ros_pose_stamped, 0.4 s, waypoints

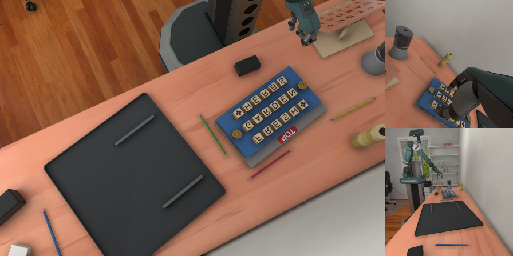R -11 457 984, -1 0 -100, -11 99 0, 27, tips 15 18 124, 15 76 125, 6 43 74. Base. Camera 477 768 1849, -10 -22 -97, -90 44 0
pose: {position: {x: -0.0108, y: 0.4571, z: 0.9838}, orientation: {x: 0.056, y: -0.998, z: 0.000, w: 0.003}}
gripper: {position: 0.0268}
thumb: {thumb_x: 0.0147, thumb_y: 0.0177, thumb_z: 0.1242}
index: {index_x: 0.0154, index_y: 0.0755, index_z: 0.1253}
middle: {middle_x: 0.0064, middle_y: 0.0435, middle_z: 0.0738}
base: {forward: 0.0000, left: 0.0000, turn_left: 0.000}

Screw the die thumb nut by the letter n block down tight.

finished: true
